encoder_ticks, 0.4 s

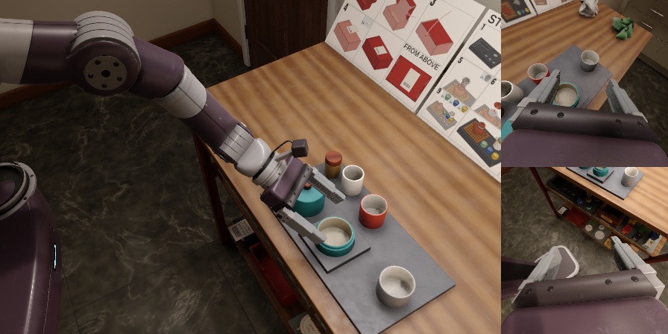R joints 57 13 40 129 70 46 -13, 265 -227 222, 41 60 -69, 88 -47 11, 94. L joints 6 32 63 58 -65 -40 -151, 595 111 161, 64 -52 -56, -63 -77 -1, 87. Torso joints 824. Camera 419 -311 832, 7 65 -76, 98 -20 -8
2694,2201,2506,3520,2846,2567,1902,94,2112,2412,2766,2709,1312,1592,327,87,824

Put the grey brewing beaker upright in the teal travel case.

2695,2201,2506,3520,2845,2567,1903,94,2028,2637,2569,2571,1199,1652,494,87,824
